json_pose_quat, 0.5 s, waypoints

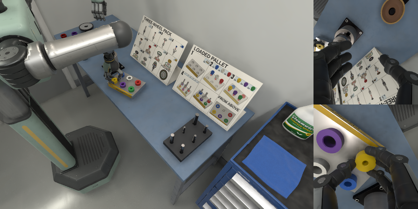R 404 33 854, -1 0 -100, -93 36 1, 32, tips 0 -26 145, 23 7 147, 0 24 146, -23 7 147. L 475 311 1126, -1 -1 -100, 63 78 -1, 50, tips 0 34 145, 23 -33 146, 0 -33 146, -23 -33 147. Base. Camera 261 -848 1667, 28 55 -78, 89 -45 0
{"right": {"position": [0.404, 0.033, 0.854], "rotation": [0.004, 0.564, -0.826, -0.001], "gripper": 0.032, "thumb": [0.000, -0.026, 0.145], "index": [0.023, 0.007, 0.147], "middle": [0.000, 0.024, 0.146], "ring": [-0.023, 0.007, 0.147]}, "left": {"position": [0.475, 0.311, 1.126], "rotation": [0.002, -0.335, -0.942, 0.005], "gripper": 0.050, "thumb": [0.000, 0.034, 0.145], "index": [0.023, -0.033, 0.146], "middle": [0.000, -0.033, 0.146], "ring": [-0.023, -0.033, 0.147]}, "base": [0.000, 0.000, 0.000]}

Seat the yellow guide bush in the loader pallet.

{"right": {"position": [0.404, 0.034, 0.851], "rotation": [0.003, 0.565, -0.825, -0.001], "gripper": 0.035, "thumb": [0.000, -0.028, 0.145], "index": [0.023, 0.009, 0.147], "middle": [0.000, 0.025, 0.146], "ring": [-0.023, 0.009, 0.147]}, "left": {"position": [0.475, 0.312, 1.126], "rotation": [0.003, -0.335, -0.942, 0.004], "gripper": 0.049, "index": [0.023, -0.032, 0.146], "middle": [0.000, -0.034, 0.146], "ring": [-0.023, -0.032, 0.147]}}
